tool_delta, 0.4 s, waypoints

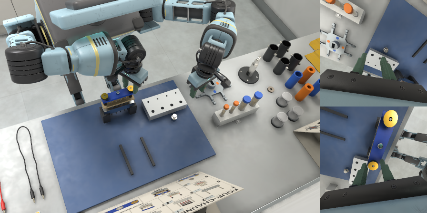R -12 892 630, 0 100 0, -83 0 56, 35. L 243 885 625, 0 100 0, -78 0 -63, 38. Base. Camera 1066, 10 85 52, 99 -11 0

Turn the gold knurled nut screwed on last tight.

R502499500500500399500 L500500500 B500500500
